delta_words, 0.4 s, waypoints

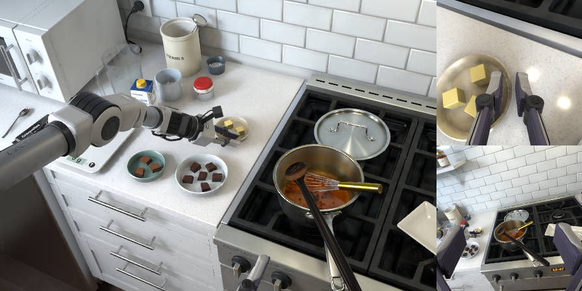R 64 558 321, 37 7 92, 90 22 -38, 96. L -32 1036 1047, 77 59 23, 8 27 -96, 15. Camera 1976, -5 71 70, 100 7 0

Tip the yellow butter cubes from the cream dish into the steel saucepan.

R near 1 tipaway 0 L right 1 down 1 tipaway 0 close 15
